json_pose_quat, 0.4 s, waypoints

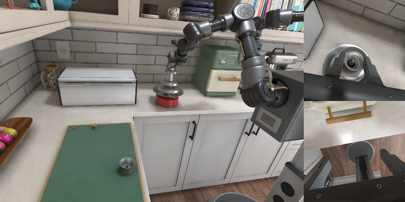R 457 4 338, 0 0 -100, 0 -100 0, 110. L 543 474 257, 67 5 -75, 7 -100 0, 40. Camera -456 883 532, 86 -26 -44, -25 -97 8
{"right": {"position": [0.457, 0.004, 0.338], "rotation": [0.000, -1.000, 0.000, 0.000], "gripper": 0.110}, "left": {"position": [0.543, 0.474, 0.257], "rotation": [0.011, -0.933, -0.035, -0.357], "gripper": 0.040}}

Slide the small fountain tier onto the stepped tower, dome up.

{"left": {"position": [0.543, 0.474, 0.249], "rotation": [0.015, -0.933, -0.043, -0.357], "gripper": 0.030}}
